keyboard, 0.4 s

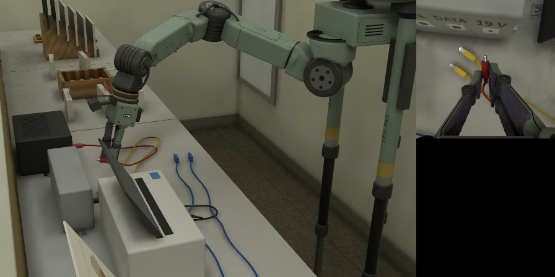R -236 592 1267, -25 96 -13, -44 1 90, 11. Base. Camera 666, 0 39 92, 100 -1 0

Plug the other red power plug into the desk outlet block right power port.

> a8 f7 s5 e5 j1 x11
